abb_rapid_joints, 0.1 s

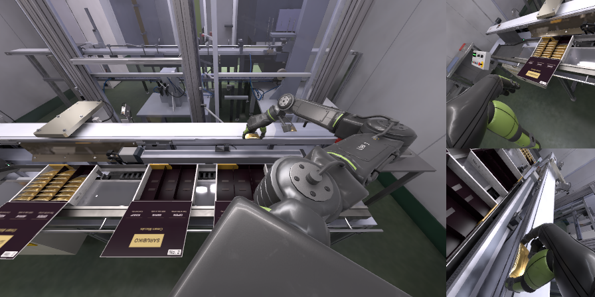R joints 100 120 -107 93 117 -56 -76, 257 -610 143, 14 -17 -98, 83 56 2, 47, tips 15 5 125, 15 89 126, 6 44 71, -10 40 63, -21 39 57. L joints 82 58 -49 120 72 -101 51, 449 252 360, 0 0 -100, -100 0 0, 96, tips 15 12 123, 21 -106 124, 4 -106 125, -13 -107 122, -28 -104 102. Torso joints 385. Base. Head -56 45. Camera 66 -69 621, 40 -58 -71, -83 -56 0
T_ROB_R: MoveAbsJ [99.5,120.0,-106.6,93.2,117.4,-56.0,-76.4], vmax, fine, tool0;
T_ROB_R: g_MoveTo 46.6;
T_ROB_R: Set_thumb [15.1,4.8,124.7];
T_ROB_R: Set_index [14.8,89.0,125.7];
T_ROB_R: Set_middle [6.2,43.8,71.3];
T_ROB_R: Set_ring [-9.9,40.1,63.2];
T_ROB_R: Set_little [-21.3,39.2,57.1];
T_ROB_L: MoveAbsJ [82.4,58.5,-49.0,119.6,71.6,-101.3,51.2], vmax, fine, tool0;
T_ROB_L: g_MoveTo 96.0;
T_ROB_L: Set_thumb [15.1,12.0,123.1];
T_ROB_L: Set_index [21.1,-105.7,124.2];
T_ROB_L: Set_middle [4.0,-106.2,125.3];
T_ROB_L: Set_ring [-12.5,-106.9,121.5];
T_ROB_L: Set_little [-28.1,-104.4,102.2];
Set_torso [384.6];
Set_base [0.0,0.0,0.0];
Set_head [-55.9,45.0];

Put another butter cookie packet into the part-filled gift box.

T_ROB_R: MoveAbsJ [99.2,118.2,-103.7,90.5,117.9,-58.7,-75.9], vmax, fine, tool0;
T_ROB_R: g_MoveTo 31.0;
T_ROB_R: Set_thumb [15.0,7.0,124.8];
T_ROB_R: Set_index [14.8,85.2,125.6];
T_ROB_R: Set_middle [6.2,43.8,69.1];
T_ROB_R: Set_ring [-9.9,41.1,61.1];
T_ROB_R: Set_little [-21.3,40.2,55.5];
Set_head [-55.8,45.0];
